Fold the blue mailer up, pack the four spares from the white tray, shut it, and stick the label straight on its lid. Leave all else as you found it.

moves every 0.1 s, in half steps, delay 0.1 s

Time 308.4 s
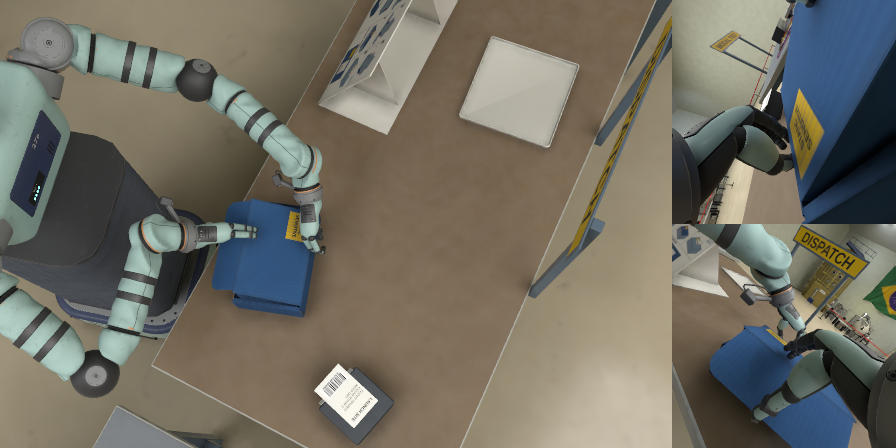C572 R422880361530593520595470495081t513489603i518589604m504586606e361850282 L468894358527593474507525597016t512475604i518446605m503446605e405847438

R489490502499504477500t500497499i500502499m500504499
R489492502499504477500t500495497i500506497m500508496
R488494499501504478500t500499499i500502499m500501499
R487494501501504478500t500497498i500504497m500505497
R489494502501504478500t499497498i500502499m500502499
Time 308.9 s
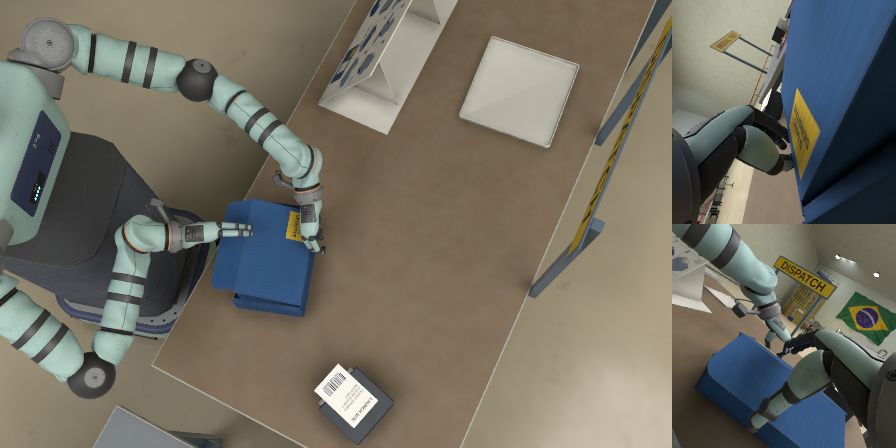C572 R420878361550584519587451491081t512483600i518595601m503594603e357857283 L468894358527593474507525597016t512475604i518446605m503446605e405847438

R490496500501506478500t500498499i500503498m500504498
R491498499501506478500t500496497i500503498e489514505
R493498500499504477500t501498499m500503498
R493498500500504476500t501496497i500503498
R494498498500506476500t499496497i500505496m500506496
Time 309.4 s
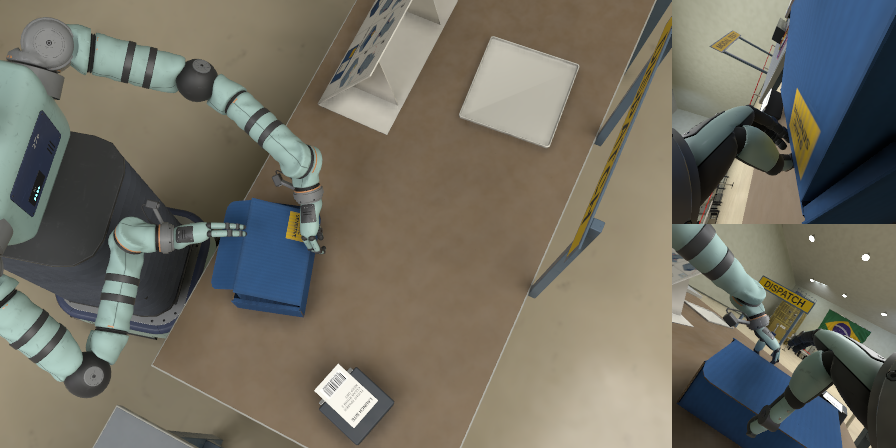C572 R418877361568572517574434487081t513479598i518599599m503599600e353862284 L468894358527593474507525597016t512475604i518446605m503446605e405847438

R497498498502506474500t499495496
R500500497500506473500t500496496i500505496m500506495
R498502499500506473500t501494495i500508494m500508494
R498500499501504481500e498506506
Rt500496496m500504496
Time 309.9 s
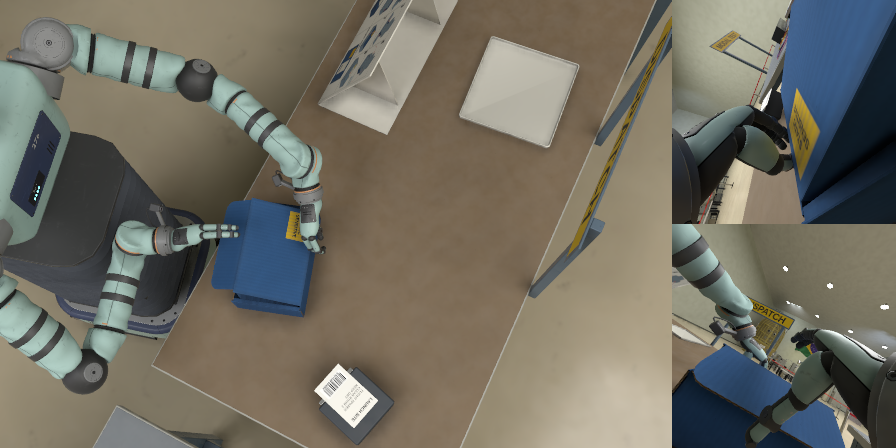C572 R418877360584553513555418483081t513471592i518607592m503608593e350867286 L468894358527593474507525597016t512475604i518446605m503446605e405847438

hold
R497498500
hold
R506500499500502497500
R517506500499504494500
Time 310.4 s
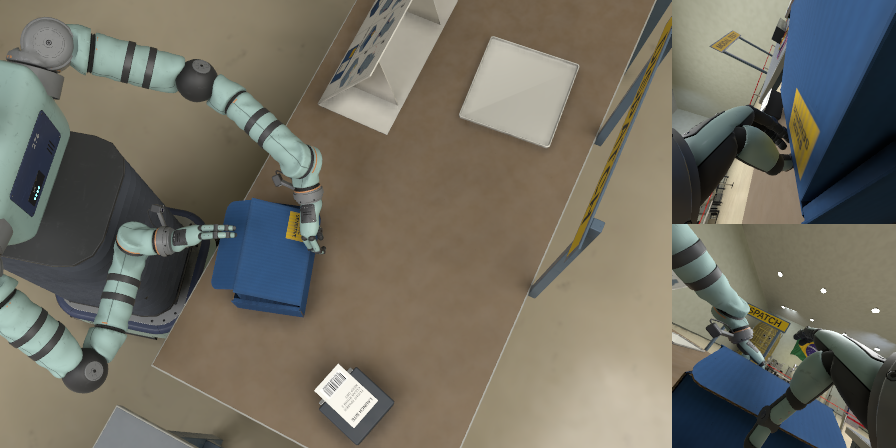C572 R419877360585551512553417483081t513469589i518610590m503611591e350867287 L468894358527593474507525597016t512475604i518446605m503446605e405847438

R526504499
R527498497500502497500
R525492496
R525490496
R526488494e521480498
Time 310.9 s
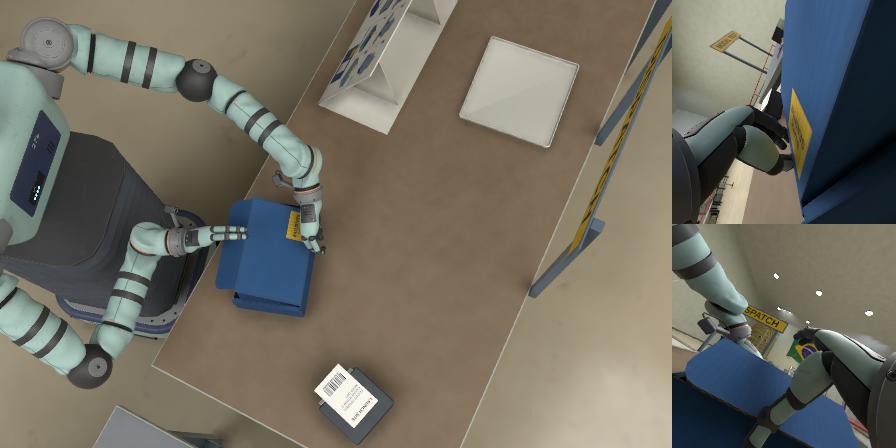C572 R427877359586550511551416482081t513468589i518610590m503611591e353866288 L468894358527593474507525597016t512475604i518446605m503446605e405847438

R528486496500498503500
R527490497500498507500
R527490497500498507500t500501500
R528492496501498506500 Lt501500501
R528496496499500504500
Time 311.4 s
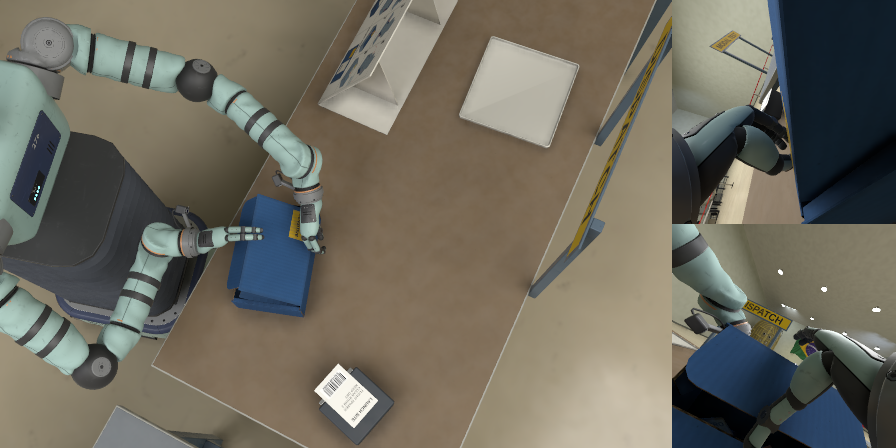C572 R434875358583554512555418483081t513469588i518610590m503611591e358861288 L468894358527593474507525597016t512475604i518446605m503446605e405847438

R530500497498500506500
R528502498500498507500
R518502499t501501501
R506498499e509490501
R500496500
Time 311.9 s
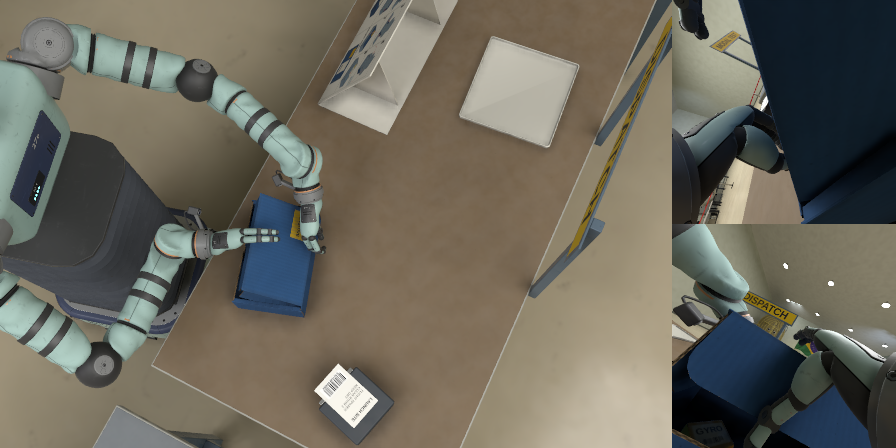C572 R440876357581558513559421483081t513469588i518610590m503611591e360858288 L468894358527593474507525597016t512476605i518446605m503446605e405847438

hold
Rt500502502i500499501m500499501
R500500500500500500500t499502502i500498501 Lt502499499
R501500498500498503500t499505505i500496503m500498502
R501502498499498504500t500509507i500494504m500497502
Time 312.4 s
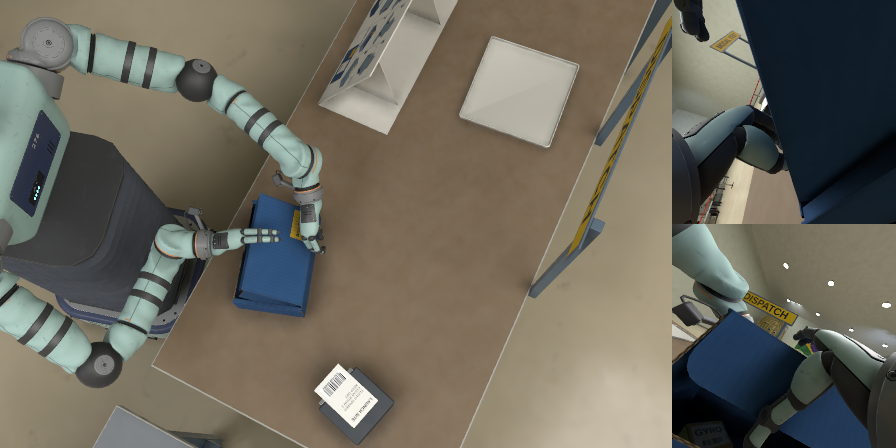C572 R440877357580559513560422484081t513469589i518608591m503610592e361857288 L468894358527593474507525597016t512475604i518446605m503446605e405847438

R500502500499498504500t499507505
R498500499500498503500t499504503i500499501
R498500499500498503500i499500500
R497502500500498503500t499502502i499500500
R494502501499498504500t499503502i500499501m500499501 Lt502500501
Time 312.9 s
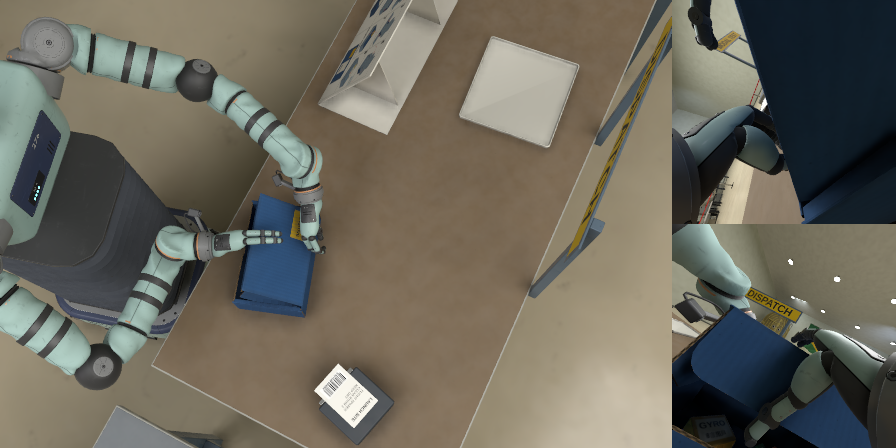C572 R440878357577562515563424485081t514474594i517604594m503607593e361856287 L468894358527593474507525597015t513474604i518446605m503446605e405847438

Ri500498501m500498502
R496500499499500502500t499503501 Lt502501501
R494500501499498504500t499503502i500498501m500498501
R494500501
R494500501500500503500t499503502i500499501
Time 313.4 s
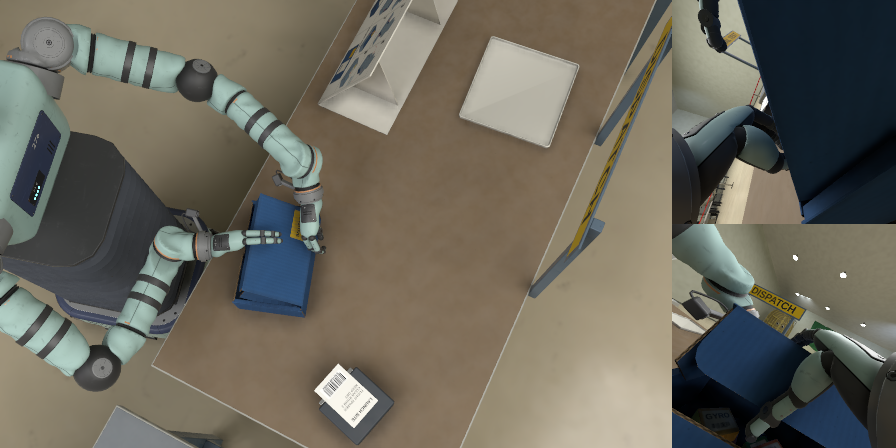C572 R439879357575565515566427486081t514477596i517602595m503605595e361856286 L468894359527593474507525597016t513475605i518446605m503446605e405847438

R494500501500500503500t499502501m500499501 Lt501500500
R494500501500498503500t499503501i500499501m500499501
R496500499499498502500t499504502i500497502m500498502
R496500499498500503500t499502501i500499501
R494500501499500504500t499501501 Lt501499499
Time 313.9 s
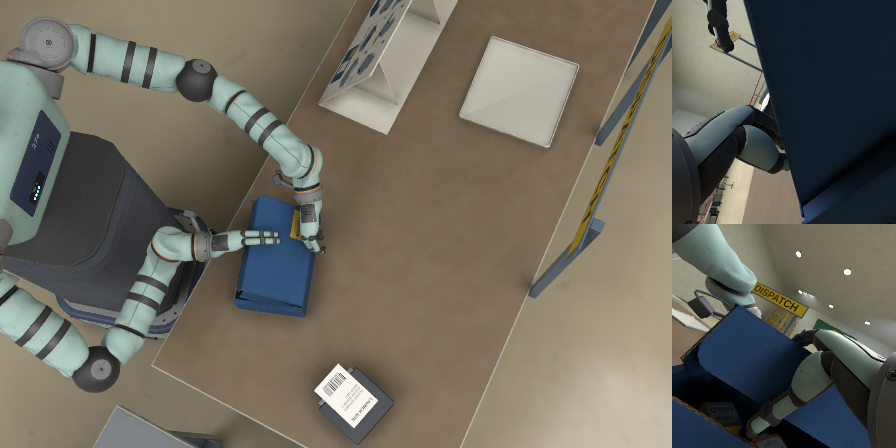C572 R438880357572567515569429486081t514480597i517600597m503603597e360855285 L468894358527593474507525597016t513476605i518446605m503446605e405847438

R494500501t499501500i501499500
R494500501500498503500t499502501i501498501m500498501
R496500502t500503501
R496500502500500503500i500499501m500498501
R496502502499500504500t500502501i500499501
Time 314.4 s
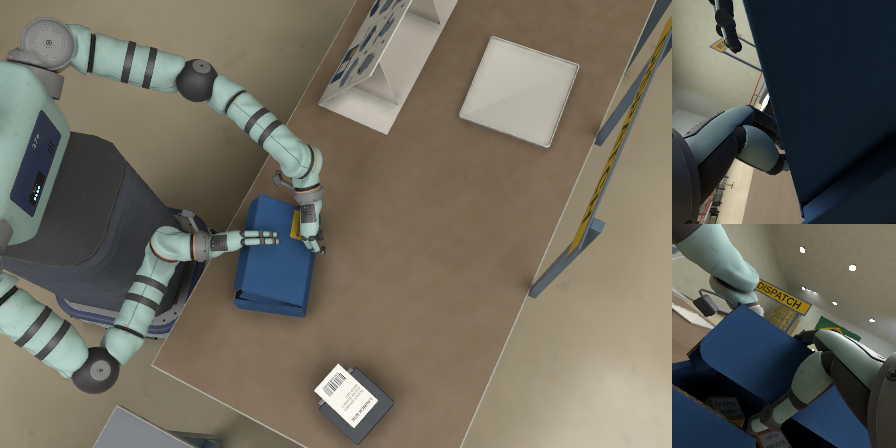C572 R437881357570569516571431487081t513482598i518598598m503601598e360855285 L468894358527593474507525597015t513475604i518446605m503446605e405847438

R497502500t500502501i500499501m500499501 Lt501500501
R497502500500498503500t500502501i500498501m500499501
R496504502t499502501m500498501 Lt502501501
R497502500499500502500t499501501i500498501 Lt502500500
Rt500501501
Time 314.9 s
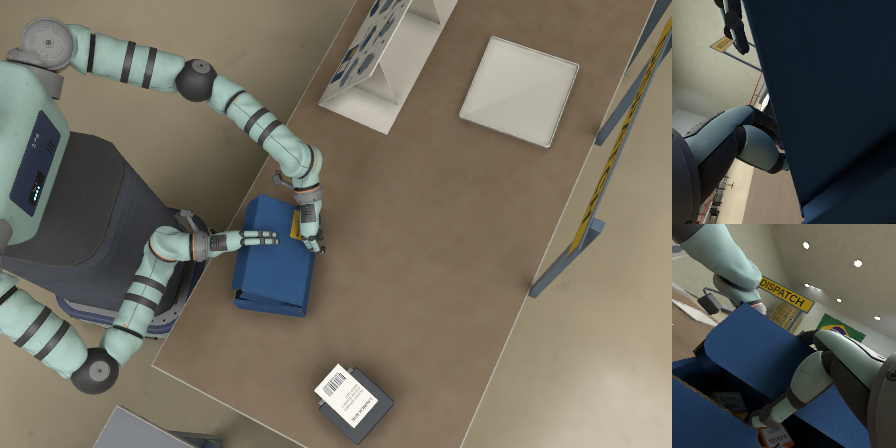C572 R436881357567572517574434487081t513485600i518596599m503599599e360855285 L468894358527593474507525597016t512475605i518446605m503446605e405847438

Rm500499501
Rt499501501i500499501m500499501
Ri500499501m500499501
Rt499502501i500498501m500498501
Rt499503501i500498501m500498501
Ri500498501m500498501
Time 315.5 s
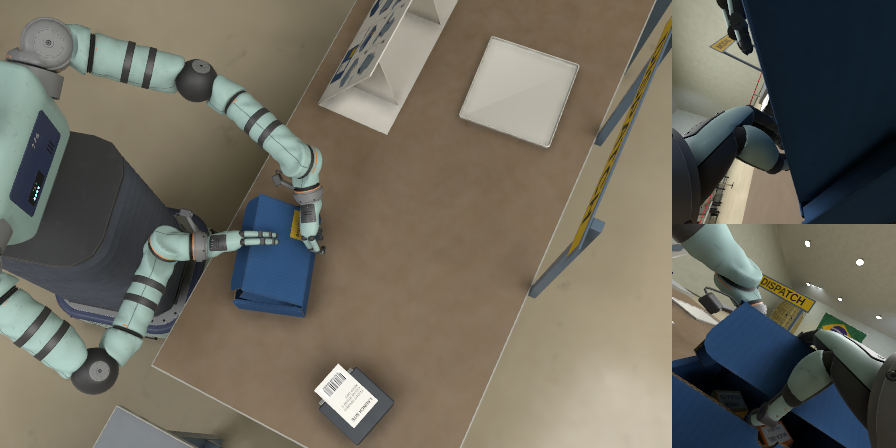C572 R436881357567572517574434488081t514486601i518594601m503597600e360855285 L468894358527593474507525597016t512475605i518446605m503446605e405847438

hold
Rt499503501i500499501m500499501
Ri500499501m500499501
Rt500502501i500498501m500498501
R496494502500500497500t500501500i500499500m500499500
R493488502501500496500t500499500i500500499m500501500e504496501
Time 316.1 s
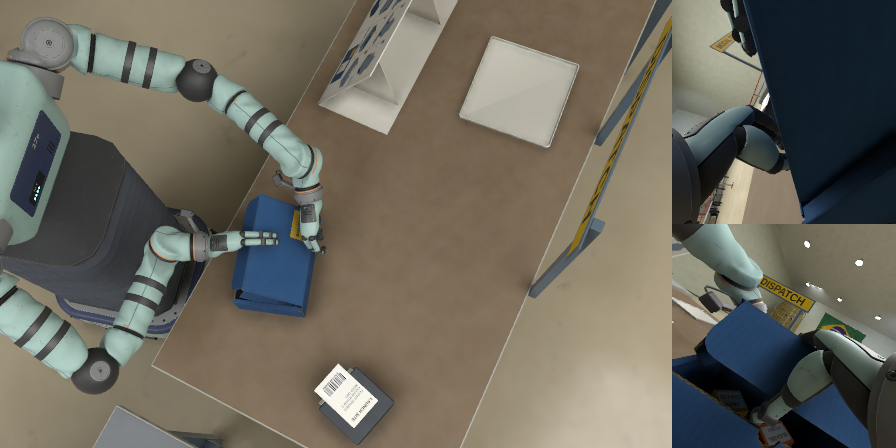C572 R436882357568572516574433488081t513488602i518592602m503594602e360855285 L468894358527593474507525597016t513475605i518446605m503446605e405847438

R486482505502500494500m500501499
R478478506501500496500t500498499i500502499m500502499
R474474506 L496496502500500500500
R472472504i500502499m500502499
R473472503499500502500t499499499i500502499
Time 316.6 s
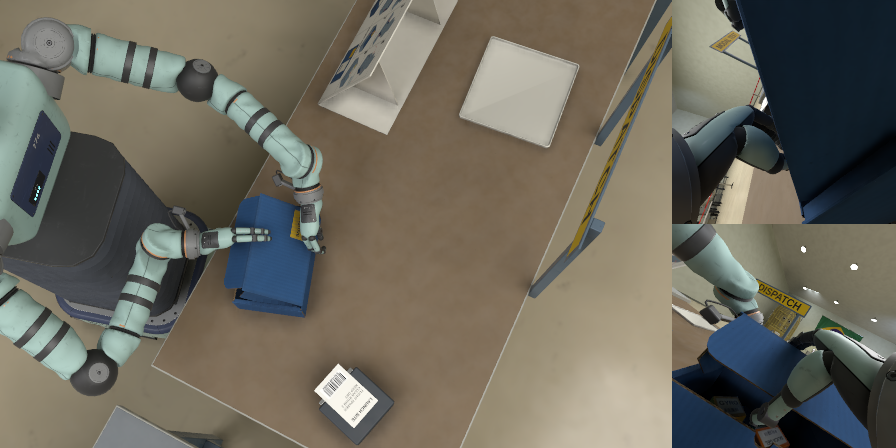C572 R431876358570569517571431487081t513486601i518593601m503596601e359856284 L468894359526593474507525597016t513475605i518446605m503446605e405847438

R478474503499500504500t499497499i500503499e504490495
R483474503499500504500t500498500i500503499m500501500
R488478503499498504500t501504502i500499500m500499500 Lt501500500
R489482505501498506500t501502502i500497502m500497503
R492484501501500506500m500496503
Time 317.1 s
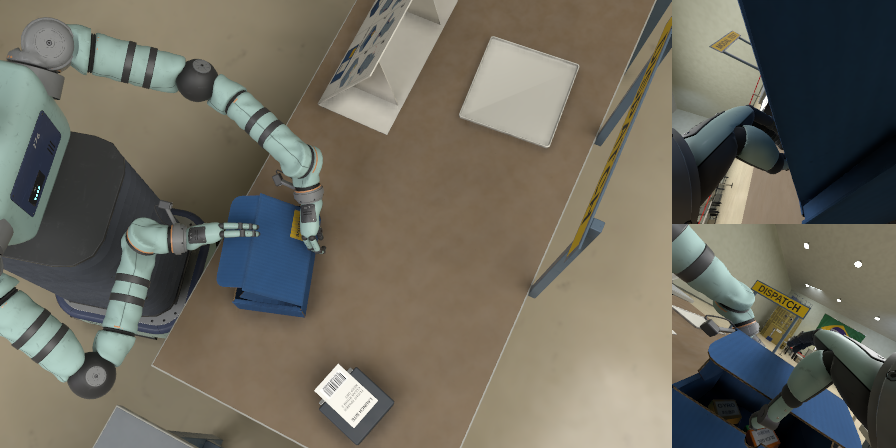C572 R427870359567572517574434488081t513486601i518595600m503597600e359854282 L468894359526593474507525597016t513475604i518446605m503446605e405847438

R494486501499500504500t500502502
R494490501499498504500i500496502m500495502
R494490501501498506500t500505502i500496503m500495502
R496490502501498506500m500495502
R496492502499500504500t500505502i500496502m500496501
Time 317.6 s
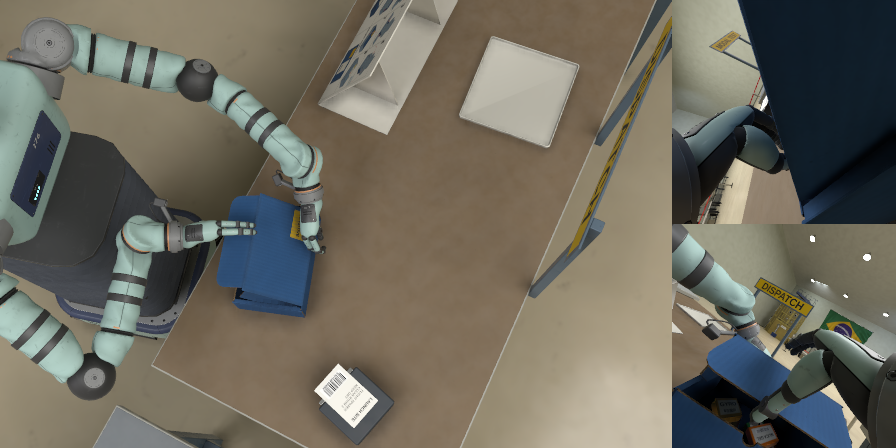C572 R425868359563576518578438489081t513489603i518591603m503590605e360852282 L468894359526593474507525597016t513475604i518446605m503446605e405847438

R496492502498500506500i500496501m500496500
R497492500498498506500i500496501m500495500
R497492500499498504500t500504500i500497501m500495500
R497492500501500506500t500505500i500493500m500494500
R497492500501500506500t500505500i500494500m500495500
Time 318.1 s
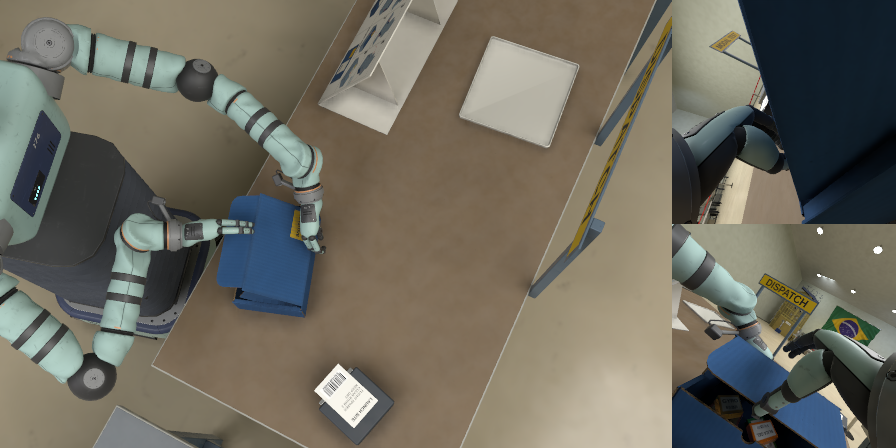C572 R425867359558579518581442490077t513495605i518585605m504583605e361851282 L468894359526593474507525597016t513475604i518446605m503446605e405847438

R496492502499498504500t500505500m500495500
R496492502499498504500t500503500i500498500m500499500 Lt500501500
R496492502500498507500t500505500i500496500m500498500
R497492500t500501500i500497500m500498500
R497492500499500504500t500502500m500499500
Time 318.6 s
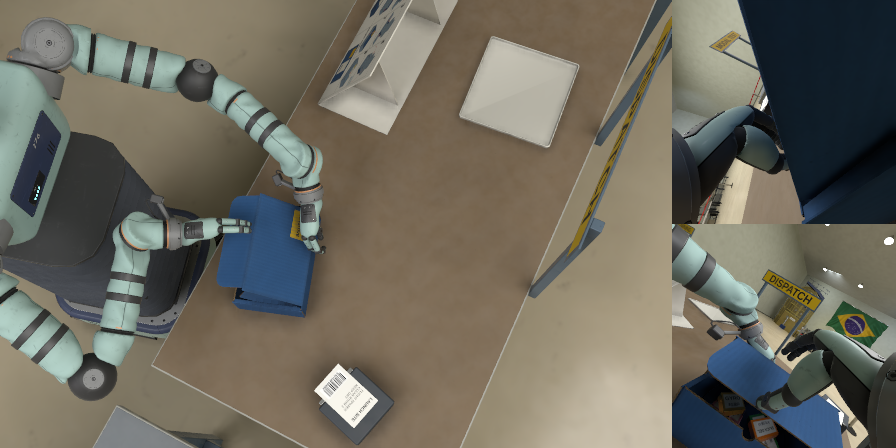C572 R425866359554582519584447491063t513502605i517577605m504578605e362849281 L468894359526593474507525597016t513475604i518446605m503446605e405847438

R497496500500500503500t500508500i500495500m500496500e506488499
Rt500503500i500497500e504490498 Lt501500500
Rt500506500i500495500
Rt500499500i501500500
R504494501i500501500 L497496500
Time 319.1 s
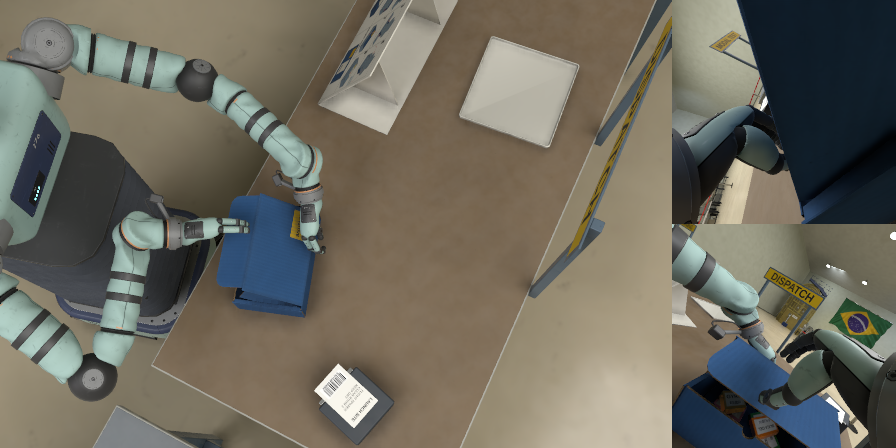C572 R424865359553583519585448491054t513507605i517572605m504574605e362847281 L468894359526593474507525597016t513475604i518446605m503446605e405847438

R521494498499500502500
R531498498499500504500
R528504498499500504500
R521512498501498506500
R514518498501498508500
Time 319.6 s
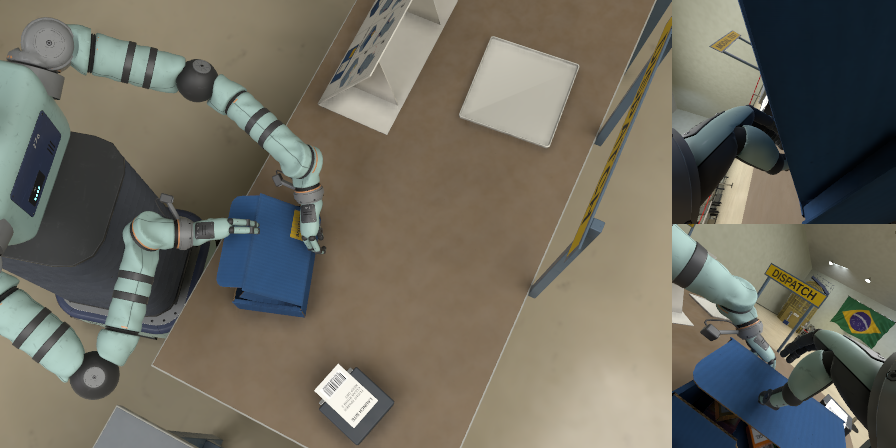C572 R431866359550585519587451491056t513505605i518574605m504574605e364845282 L468894358526593474507525597016t513475604i518446605m503446605e405847438

R512520497499498512500
R516520499499496514500t499500500
R517520500499496519500e515476503
R518520499499496522500t498501500
R520518500498494523500
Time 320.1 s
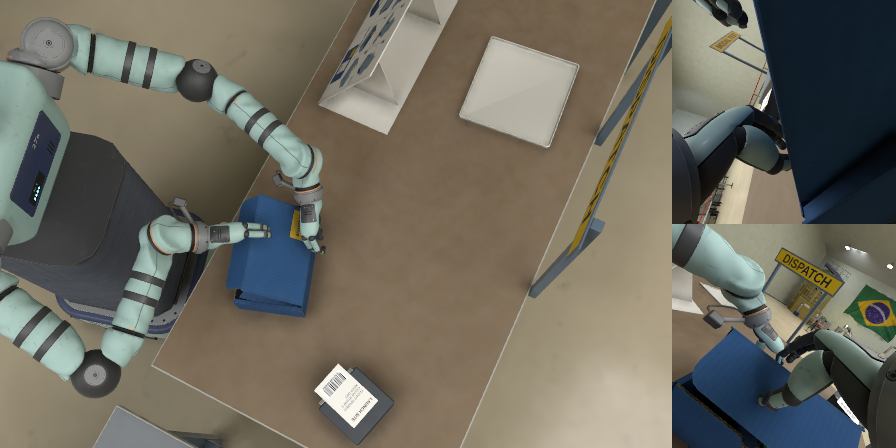C572 R435873358536591520593464494058t514503604i517574605m504574605e367841283 L468894358526593474507525597016t513475604i518446605m503446605e405847438

R521518498500494524500
R518512499500496520500t498504500
R510504500
Rt497506500
Rt497507500
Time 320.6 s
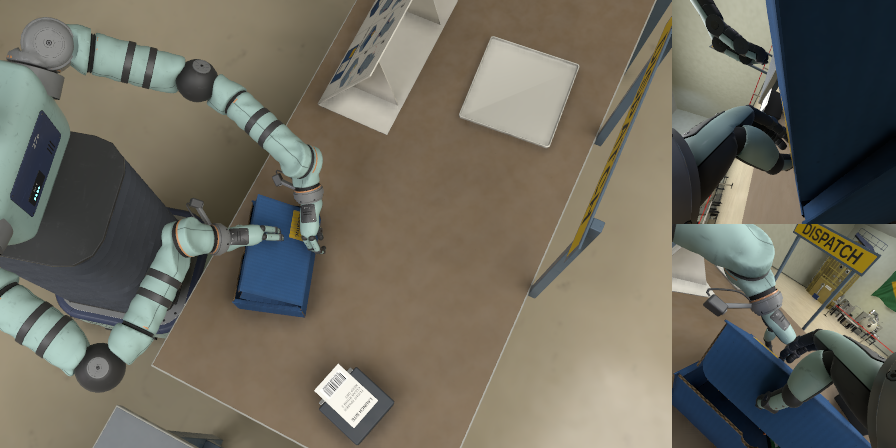C572 R439877358520596521598480498060t514502604i517574605m504574605e370837284 L468894358526593474507525597016t513475604i518446605m503446605e405847438

Rt497507500
R500502500499498504500t497507500
R502508501499496514500t498507500
R502514501499496514500t498507500
R497518500499500502500t498507500 Lt501500501
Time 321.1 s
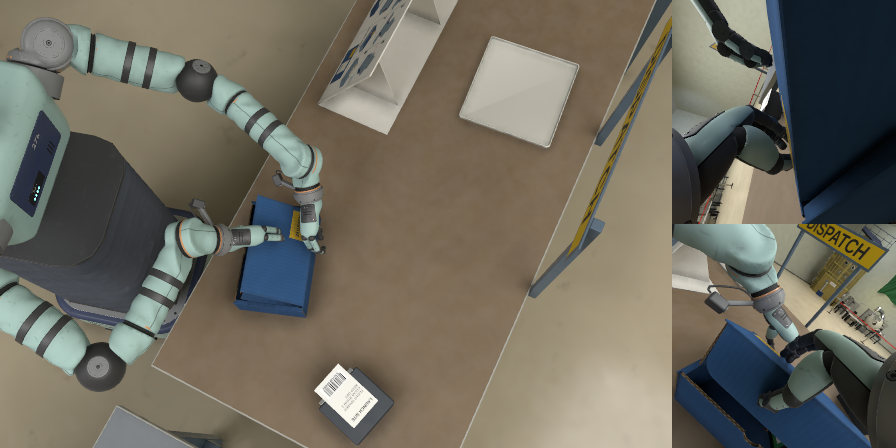C572 R439878358513597521599487499058t512503604i517574605m504574605e371836285 L468894358526593474507525597016t512475604i518446605m503446605e405847438

R492518501499502487500
R487520501500504480500t498508500
R486522499501504478500
R487522498500504476500t499508500m499498500 Lt502499500
R488518499500504480500m499497500e483532500 Lt502499499
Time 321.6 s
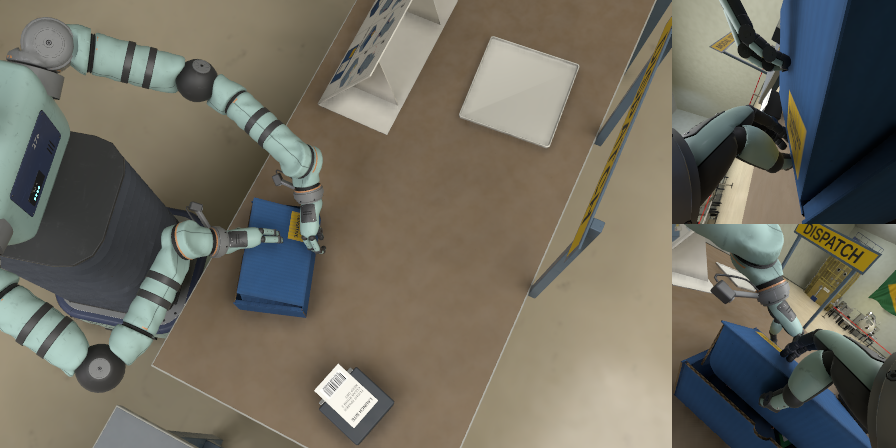C572 R437883358527594521596473497058t512505604i518574605m504576605e366845284 L468894359526593474507525597016t512476605i518446605m503446605e405847438

Rt500507501m499496501
Rm499495501
Rm499494500
Rt501505500i500499500m499498500
R496498499501500498500t500503500m500499500
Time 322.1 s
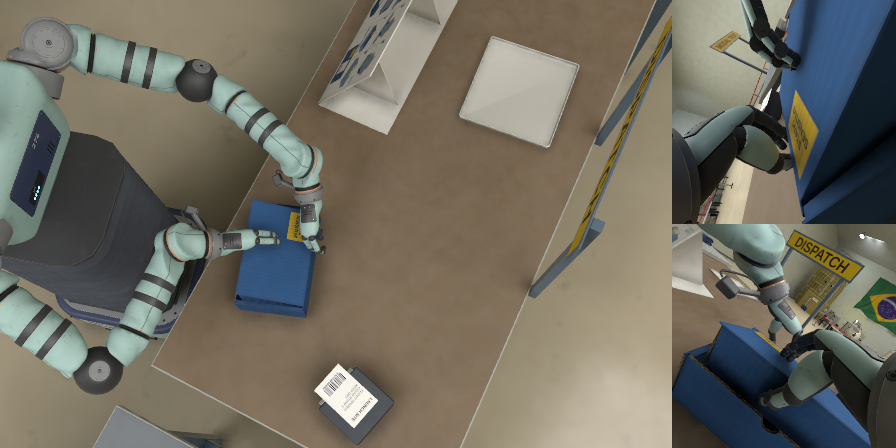C572 R436885358533592520594467496057t512505605i518574605m504576606e365847284 L468894359526593474507525597015t513475604i518446605m503446605e405847438

R486494499t500501500i500501500m500500501
R478492499500500497500t500499500i500502500m500501500
R474488501500500497500t499498500i500503500m500502500
R470488503t499499500i500501500m500501500
R469488505502498501500t500497500i500504500m500502500
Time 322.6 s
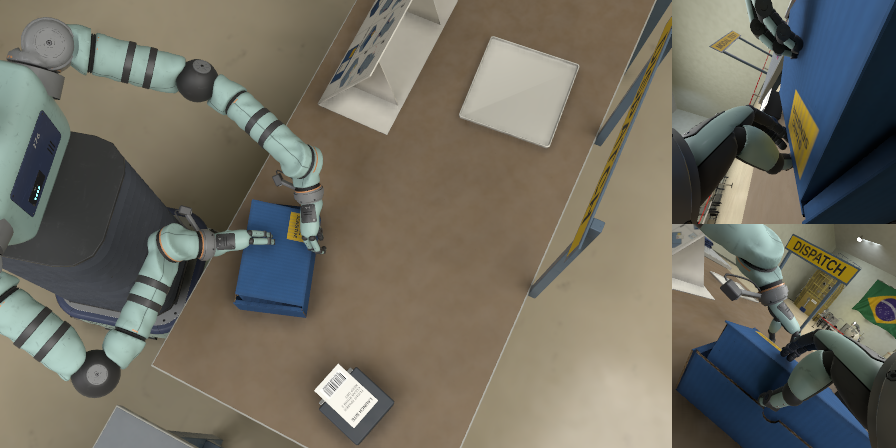C572 R432883358535591521594465496061t512503605i518576605m504579606e363848282 L468894358526593474507525597015t513475604i518446605m503446605e405847438

R471490506500498503500t500494500i500506500m500505500 Lt501501500
R471492506498498506500t501493500i500507500m500506499
R475496507499498512500m500504499
R484504505500496520500t501495499i500504500m500503499e513478499
R491514506498494526500m500502500
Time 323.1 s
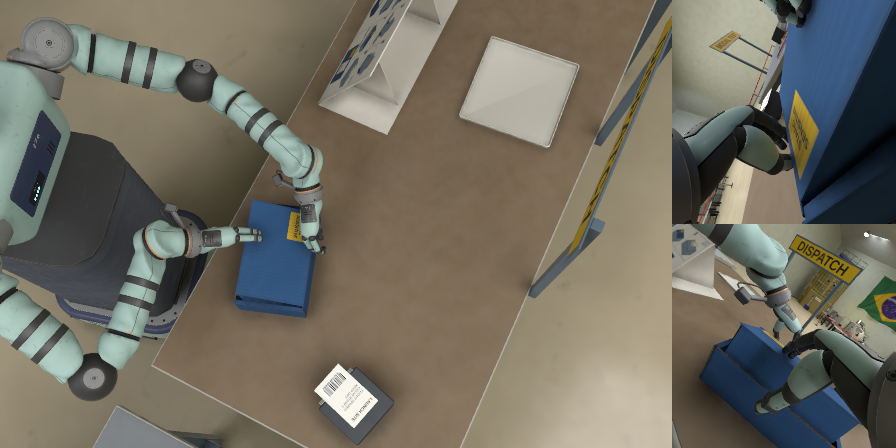C572 R425883360528594521596472498076t513496605i518584605m503586605e363846281 L468894358526593474507525597016t513475604i518446605m503446605e405847438

R496520505498494530500 Lt501500501
R499522504499494529500t500499500
R502522504500494524500
R502516504500496517500m500499501
R499506502
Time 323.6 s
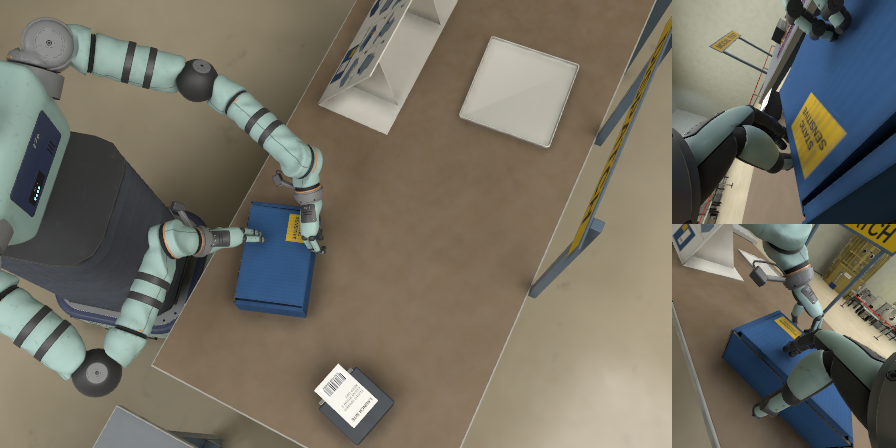C572 R424889361503598521600496503081t513493604i518586605m503588605e367842283 L468894358526593474507525597017t513476605i518446605m503446605e405847438

R497500500m500499501
Lt500499499
Rm500498500
R499488502
R497466500
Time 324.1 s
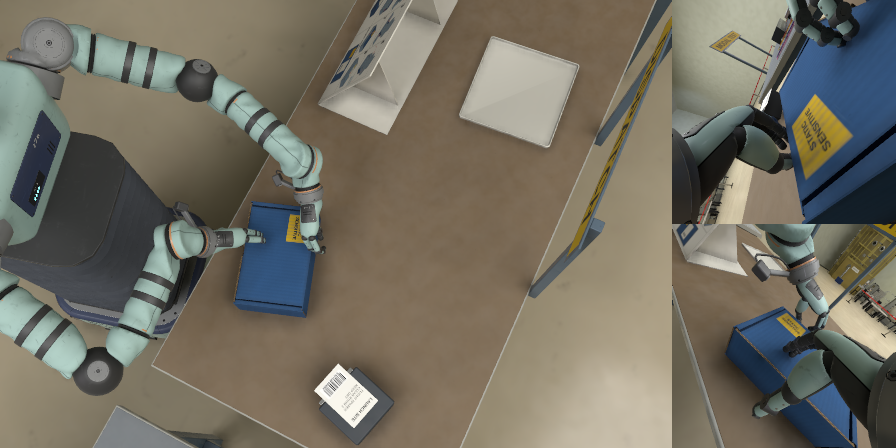C572 R424889361501598521600498503080t513493604i518586605m503587605e367842283 L468894358526593474507525597015t513475604i518446605m503446605e405847438

R497446500t500503500i500496500m500496500 Lt500504500i500497500m500497500
R497440500t500504501i500498501m500499500
R505452489498504499500t500509501i500495501m500498500 L496484505500498500500t500504500
R522474464493512492500t500504500i500496500m500496500 L502458511500494500500t500503500
R530488445491518489500t500503500i500492500m500495500 L497438520503492500500t500501500
